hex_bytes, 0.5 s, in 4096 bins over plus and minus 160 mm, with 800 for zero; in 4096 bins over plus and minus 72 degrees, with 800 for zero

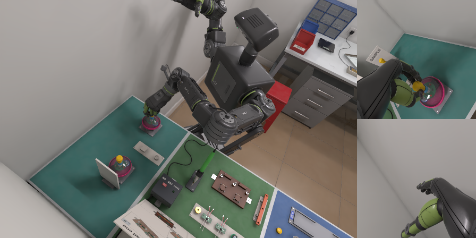R 78 288 731, -40 -5 -92, -82 -43 38, 96, tips 15 -12 123, 21 106 124, 4 106 125, -13 107 122, -28 104 102. L 14 733 582, 1 100 0, 85 -1 53, 17, tips 16 -32 123, 24 -63 125, 6 -65 125, -10 -40 64, -21 -39 58. Base. Camera 856, 15 79 60, 98 -19 0

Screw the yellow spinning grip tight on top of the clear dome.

80B7F080D8008008000008008008008008008008008008008008008008008008007E68138128027FDDE5FD480A7B47D97F68227F28038227F18028027CA8007FF7CC800800800
